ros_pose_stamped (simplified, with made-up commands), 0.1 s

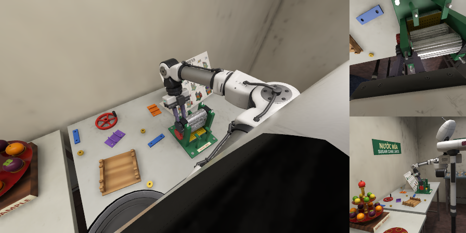R 562 -301 190, -38 0 -93, 1 -100 0, 26. Base. Head -34 49. Camera 235 -44 665, 55 -37 -75, -56 -83 0
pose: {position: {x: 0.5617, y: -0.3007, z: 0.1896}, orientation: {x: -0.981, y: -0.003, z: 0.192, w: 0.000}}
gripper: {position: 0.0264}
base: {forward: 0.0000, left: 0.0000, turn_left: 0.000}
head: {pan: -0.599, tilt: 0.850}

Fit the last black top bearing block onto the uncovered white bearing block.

pose: {position: {x: 0.5617, y: -0.3007, z: 0.1886}, orientation: {x: -0.981, y: -0.003, z: 0.192, w: 0.000}}
gripper: {position: 0.0364}
base: {forward: -0.0001, left: -0.0002, turn_left: 0.000}
